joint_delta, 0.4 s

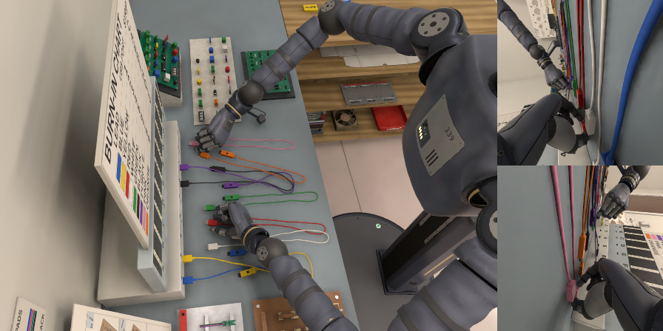R joints 51 53 -86 81 17 7 -16, 629 -244 10, 83 -3 -56, 6 100 4, 11, tips 12 28 124, 15 65 126, 6 44 74, -10 40 66, -21 39 59. L joints 46 34 -83 91 10 -12 -19, 570 19 10, 82 -14 -56, 14 99 -5, 11, tips 12 -28 124, 15 -65 126, 6 -44 74, -10 -40 65, -21 -39 60. Torso joints 719. Base. Camera 512 449 992, -3 -53 -85, -100 2 2

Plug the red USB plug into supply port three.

R508494485488501503507489t502508500i501490500m500500500r500500500l500500500 L506496489490508500501489t502491500i501509500m500500500r500500500l500500500 T499 B500500500
